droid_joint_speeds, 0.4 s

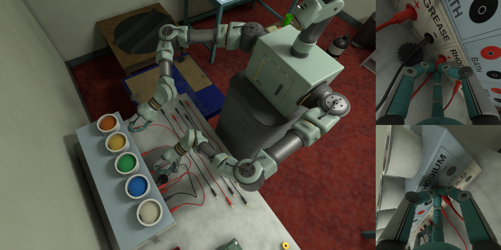R joints 81 43 -99 106 42 -71 -77, 659 -211 940, 82 3 -57, -57 -3 -82, 2, tips 0 -6 145, 10 3 146, -9 3 146. L joints 77 10 -108 87 45 -81 -57, 643 -9 847, 78 -4 -62, 62 -4 78, 5, tips 0 6 144, 9 -10 145, -8 -8 146. Torso joints 366. Base. Camera 678 296 1788, -26 -40 -88, -86 51 2

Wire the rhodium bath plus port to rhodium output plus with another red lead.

[-0.03, 0.08, 0.01, 0.23, -0.01, -0.17, 0.12, 0.94, 0.000, -0.019, 0.003, 0.018, 0.010, 0.005, -0.021, 0.011, 0.005, -0.02, 0.05, 0.01, 0.23, 0.02, -0.23, 0.15, 0.95, 0.000, 0.020, 0.005, 0.022, -0.012, 0.007, -0.024, -0.014, 0.007, 0.000, 0.001, 0.000, -0.002]
